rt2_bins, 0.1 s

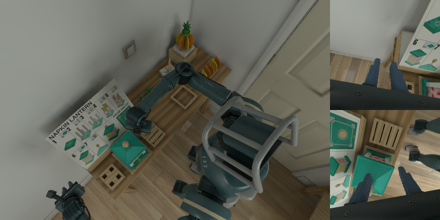R 432 26 289, 0 0 -100, -96 -26 0, 56. L 610 392 257, 65 -18 -74, -27 -96 -1, 22. Base. Camera 205 239 1247, 17 -35 -92, -90 -44 1

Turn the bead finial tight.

1 128 128 128 128 128 128 124 128 128 128 128 128 128 204 128 128 128
